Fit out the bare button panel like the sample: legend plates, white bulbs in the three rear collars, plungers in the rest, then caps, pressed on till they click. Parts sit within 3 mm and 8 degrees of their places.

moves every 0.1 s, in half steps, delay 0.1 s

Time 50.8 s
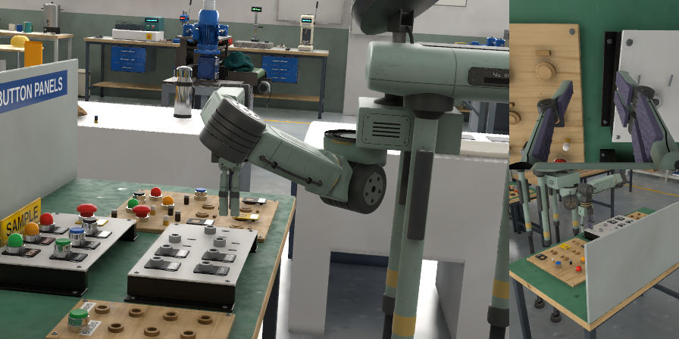C512 R488615694502600499489499401054e488557601

R511508607e427516611
R511508607502500503500e439516613
R512508605
R512506605
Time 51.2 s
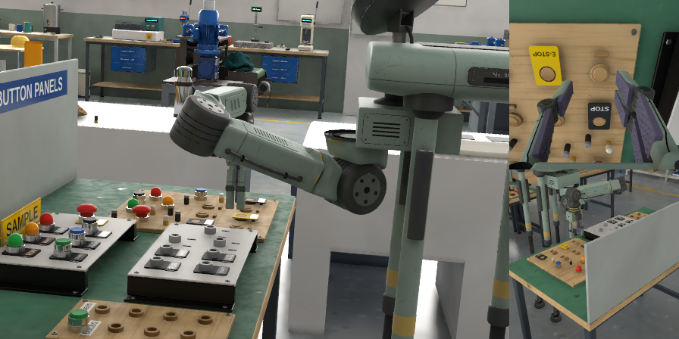C512 R491616714502600499489499401054e472560626

R511506607e469518612
R509508608e474530615
R509510605e487518610
R511508604
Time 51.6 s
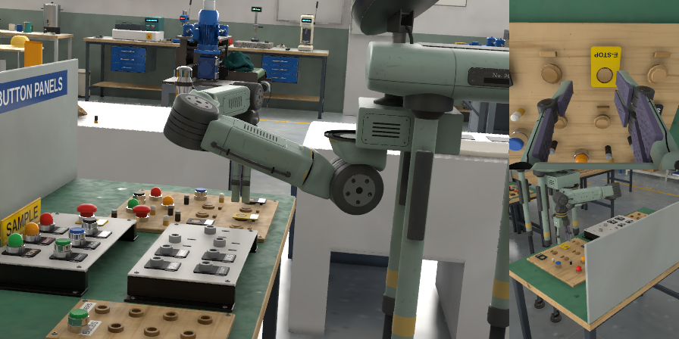C512 R493618740501600499488499401054e466562651

R511508607
R511508607
R510510602502500503500
R508510593
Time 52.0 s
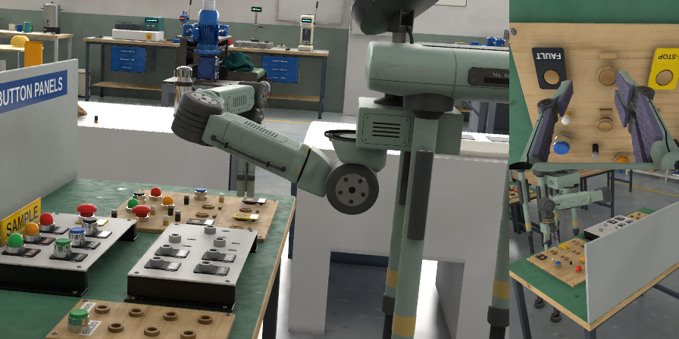C512 R496620760501600499489499401054e467563675

R505512567
R501510543
R498506520
hold
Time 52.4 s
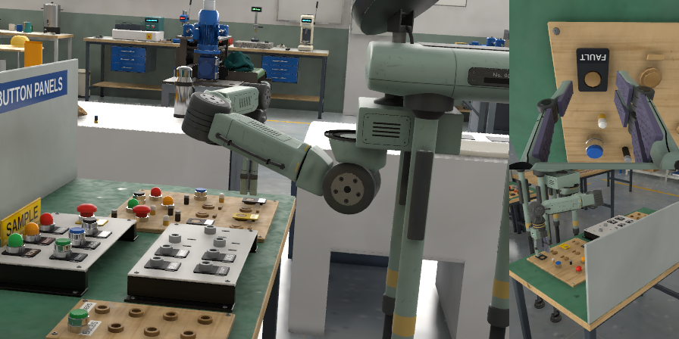C512 R498622776500600499489499401054e471564690

hold
hold
hold
R500512500
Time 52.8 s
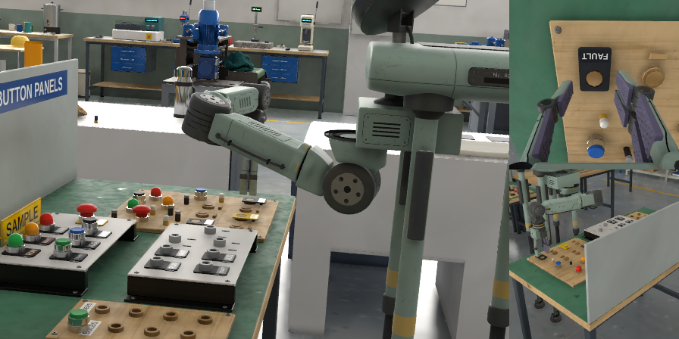C512 R498622776500600500489500401054e471565690

R500522500
R500526500
R500524500
R500514500
